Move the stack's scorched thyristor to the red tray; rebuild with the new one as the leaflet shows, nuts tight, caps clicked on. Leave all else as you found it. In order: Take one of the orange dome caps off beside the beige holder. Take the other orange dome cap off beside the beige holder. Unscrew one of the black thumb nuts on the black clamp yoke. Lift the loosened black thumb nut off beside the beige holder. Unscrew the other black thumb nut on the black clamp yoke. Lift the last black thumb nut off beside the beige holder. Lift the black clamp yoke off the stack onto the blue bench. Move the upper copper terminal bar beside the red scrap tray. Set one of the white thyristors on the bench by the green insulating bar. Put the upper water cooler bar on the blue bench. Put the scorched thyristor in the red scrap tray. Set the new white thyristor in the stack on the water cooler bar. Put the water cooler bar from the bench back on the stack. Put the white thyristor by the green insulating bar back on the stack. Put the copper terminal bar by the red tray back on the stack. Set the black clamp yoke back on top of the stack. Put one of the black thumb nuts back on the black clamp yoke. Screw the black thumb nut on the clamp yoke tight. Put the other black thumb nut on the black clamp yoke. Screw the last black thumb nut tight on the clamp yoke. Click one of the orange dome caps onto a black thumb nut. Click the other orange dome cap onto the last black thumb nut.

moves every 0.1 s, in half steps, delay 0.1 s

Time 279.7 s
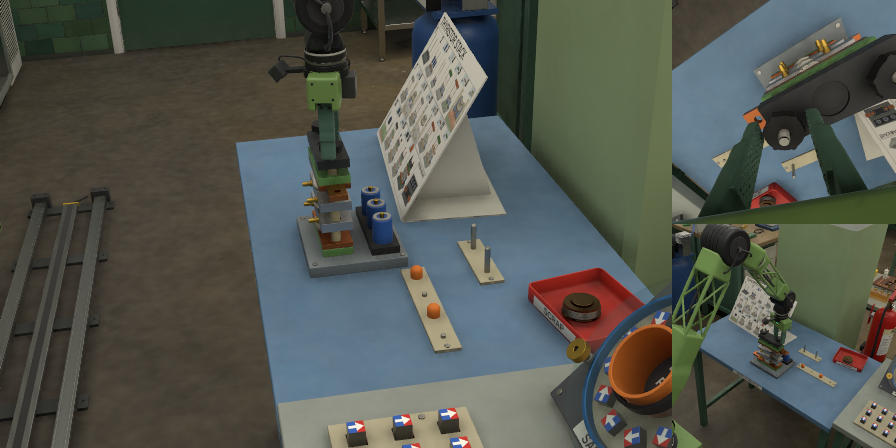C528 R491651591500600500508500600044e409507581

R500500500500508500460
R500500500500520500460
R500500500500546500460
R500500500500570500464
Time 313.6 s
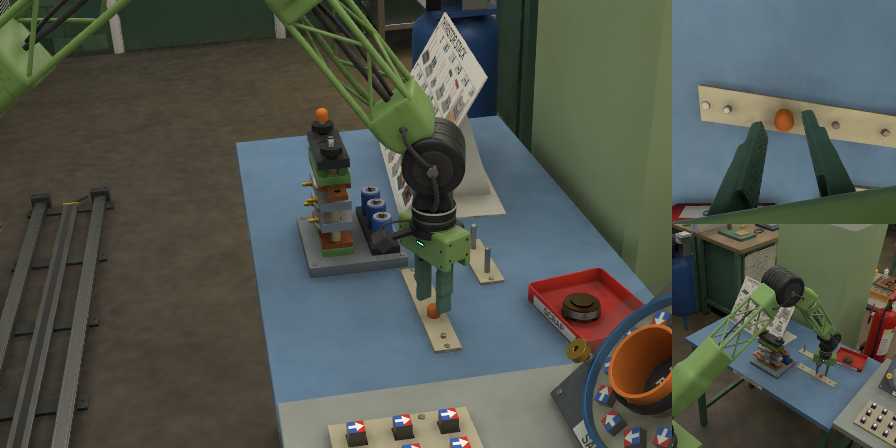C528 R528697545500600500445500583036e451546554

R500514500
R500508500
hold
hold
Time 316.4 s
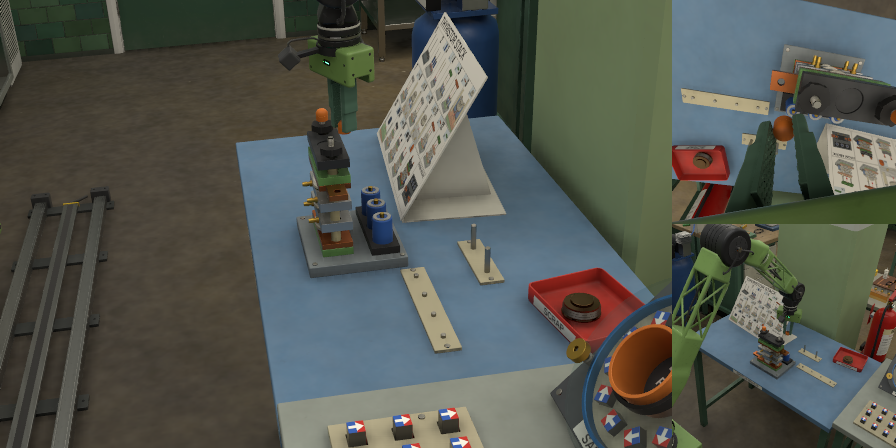C528 R496638585501600500445501583019e406505576

R475488532
R490498515
R498500503
hold
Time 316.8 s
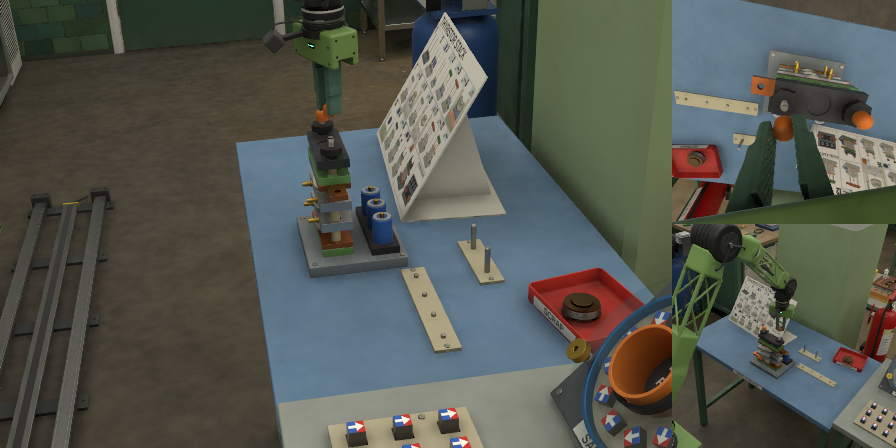C528 R492635591501600500445501583019e400501580

hold
R500524500
R500546500
R502552501
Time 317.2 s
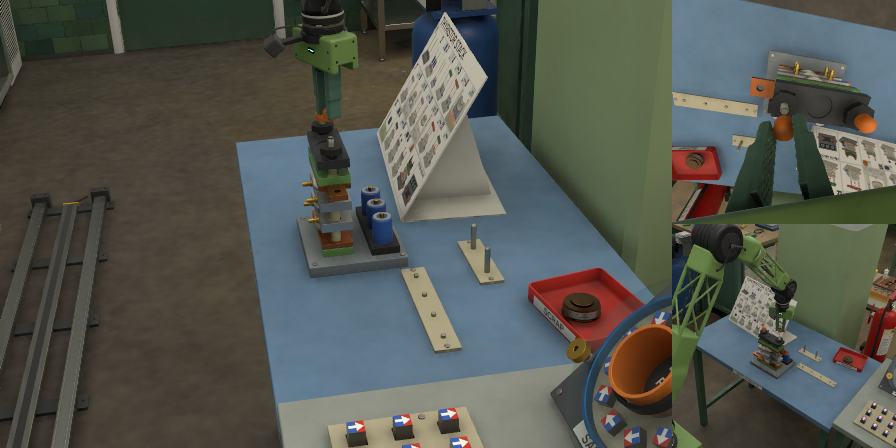C528 R492639591501600500445500583019e401502580

R497540500
R498534499
R500530500
R500518500
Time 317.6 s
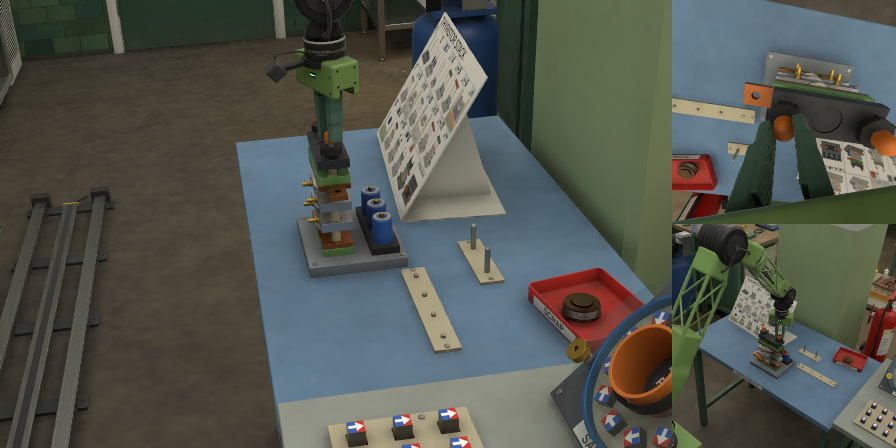C528 R491647591501600500445500583019e407505580

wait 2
R500512500
R500506500
R500500500
R500496500
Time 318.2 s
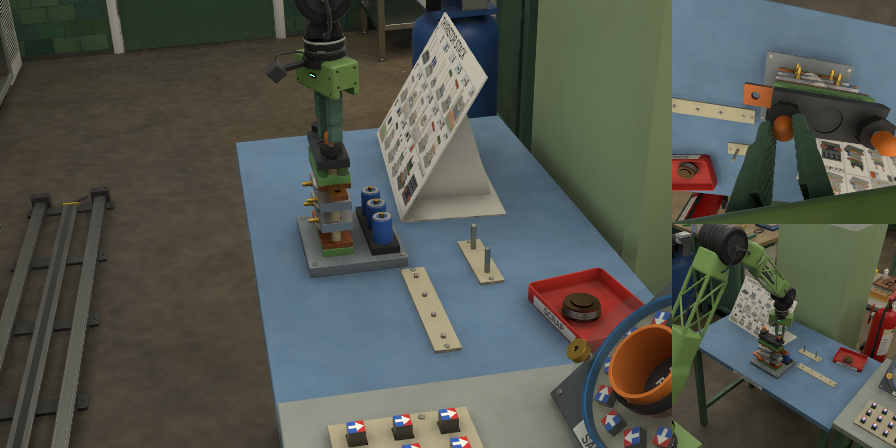C528 R491647591501600500445500583019e407505580

R500494500
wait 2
R500494500500500500540
R500494500500500500540
R500498500500500500540
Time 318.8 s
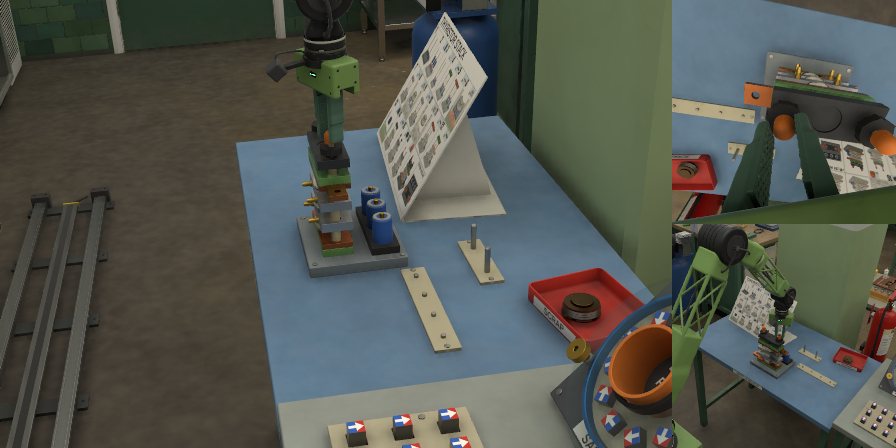C528 R491646591500600500445500583028e406505580

R500502500500500500540
R500502500500500500535
R500500500
hold
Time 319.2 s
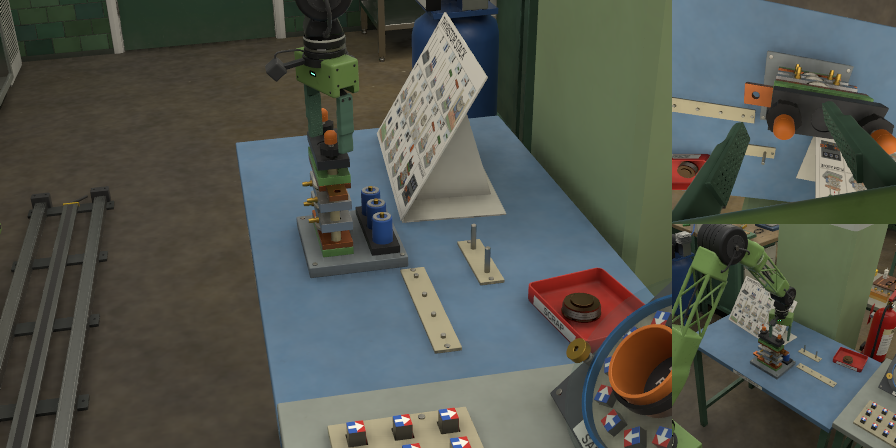C528 R491646591501600500445500583083e406505580

hold
R500486500
R500464500
R496438499
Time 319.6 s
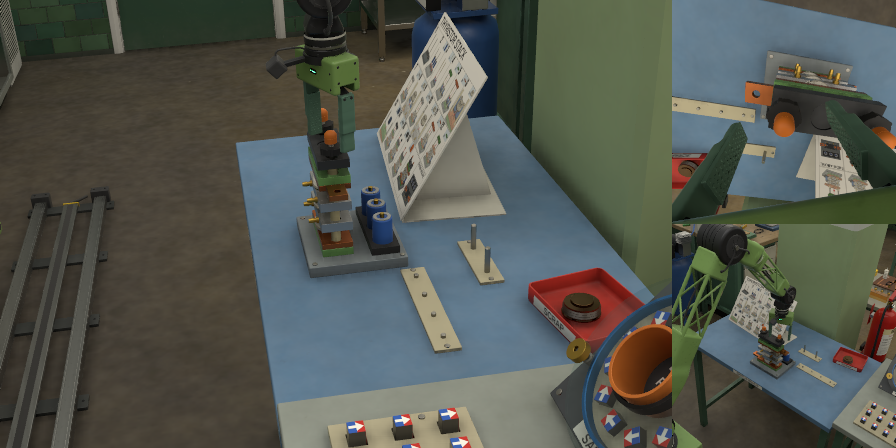C528 R491642591501600500445500583084e404504580

R487416498
R466414496
R438428491
R417448486
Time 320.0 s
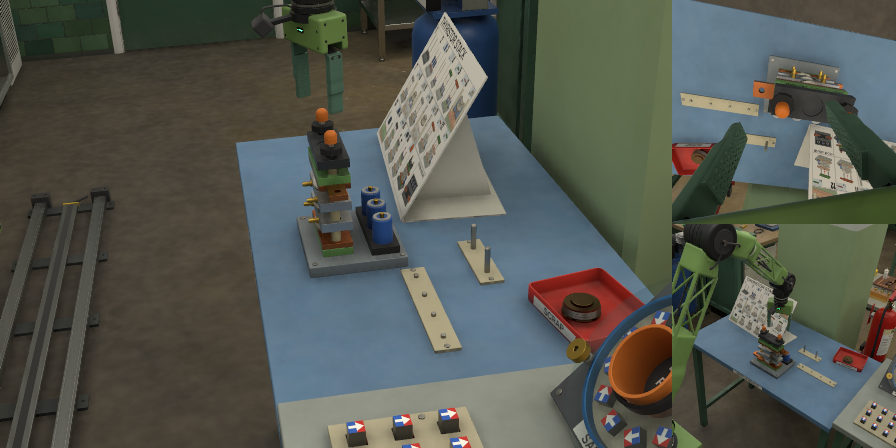C528 R484626590501600500445501583084e390496578

R404462484
R414474486
R435482488500500503500
R461490492
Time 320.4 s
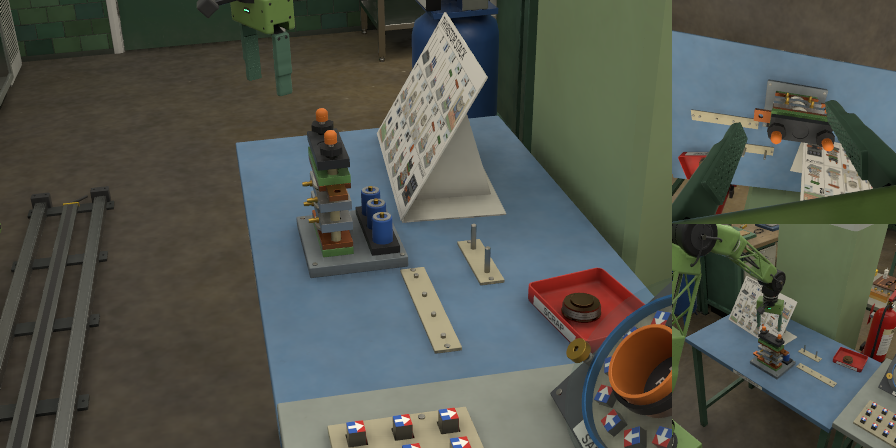C528 R468619587501600500445501583084e375489576

hold
R497500500
hold
hold
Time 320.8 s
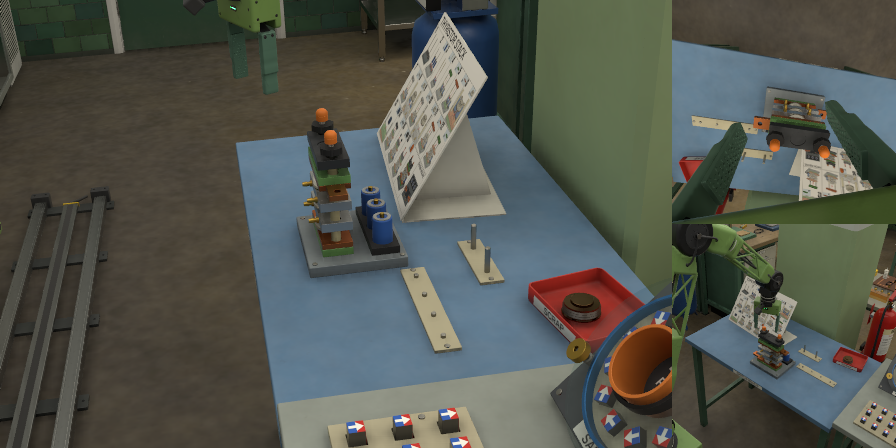C528 R464618586500600500445500583084e371488575

hold
hold
hold
hold
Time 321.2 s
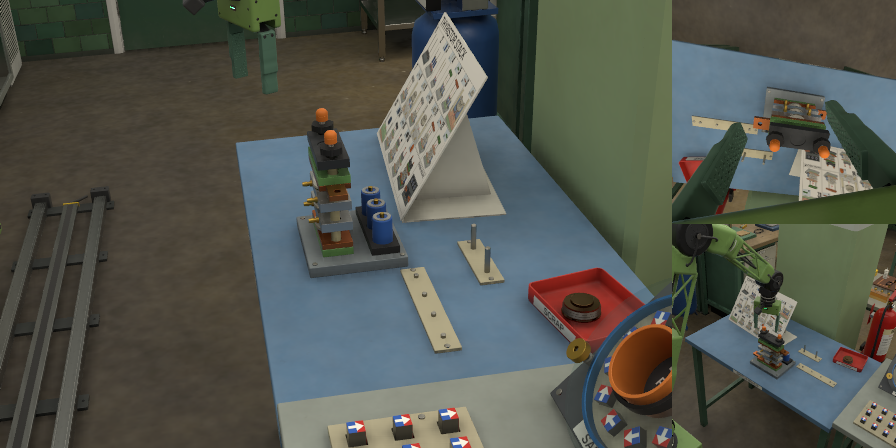C528 R464618586500600500445500583084e371488575

hold
hold
hold
hold
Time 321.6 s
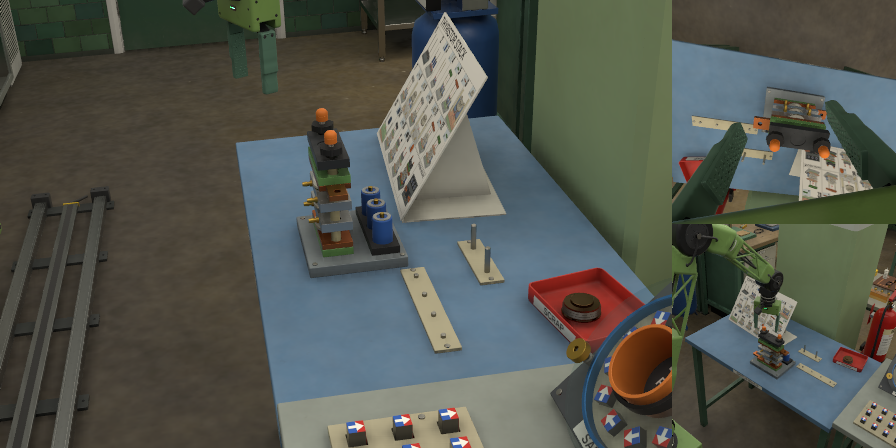C528 R464618586500600500445500583084e371488576

hold
hold
hold
hold
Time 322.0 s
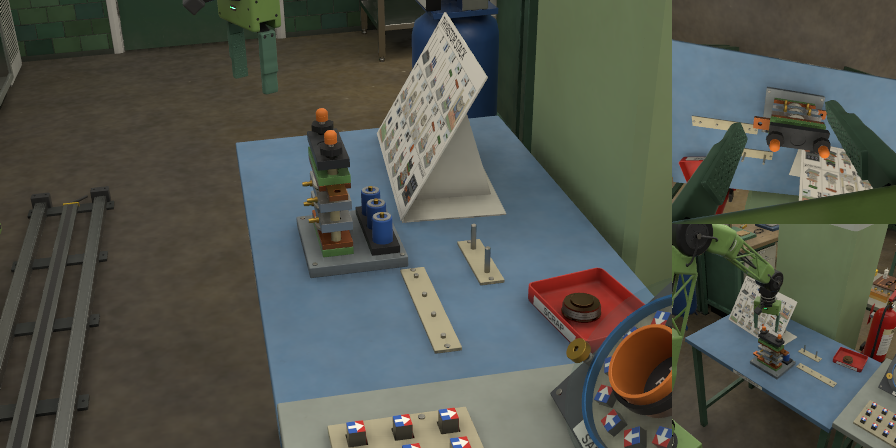C528 R464618586500600500445500583084e371488576

done
